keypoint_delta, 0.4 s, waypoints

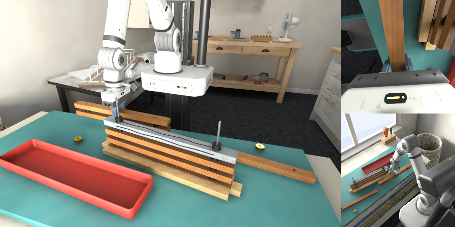R -189 355 648, 0 100 1, -37 1 -93, 30. Base. Camera 429, 0 45 89, 100 -1 0

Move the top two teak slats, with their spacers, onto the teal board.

R499537504505501511493500482
